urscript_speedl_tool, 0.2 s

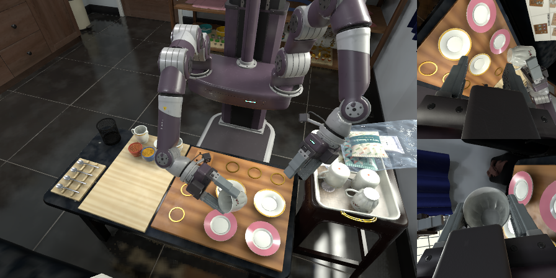R 52 643 359, 81 29 -51, -42 89 -16, 67. L 244 578 409, -48 84 -25, -79 -54 -29, 58. Base. Camera 822, -1 73 69, 100 1 0

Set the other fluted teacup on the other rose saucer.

speedl(in_tool([-0.029, 0.026, 0.122, -0.32, -0.25, -1.38]), a=5) # right
rq_move(109) # right
speedl(in_tool([0.108, -0.222, -0.070, 0.75, 0.05, 0.06]), a=5) # left
rq_move(96) # left
set_base([0.000, 0.000, 0.00])
